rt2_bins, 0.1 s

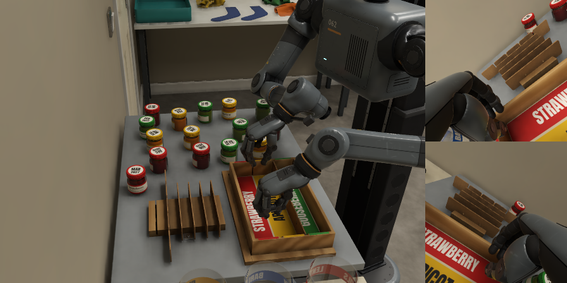R 426 54 115, 9 8 -99, 95 -29 6, 14, tips 17 32 124, 25 62 124, 6 62 125, -13 40 67. L 501 247 114, 5 0 -100, -95 30 -5, 13, tips 17 -32 123, 25 -62 125, 6 -61 125, -13 -40 67. Camera 956 889 793, -36 -77 -53, -91 42 0

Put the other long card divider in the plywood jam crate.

0 145 120 128 128 128 128 218 128 128 128 128 128 128 128 128 128 128 128 128 145 122 128 128 129 128 219 128 128 128 128 128 128 128 128 128 128 128 128
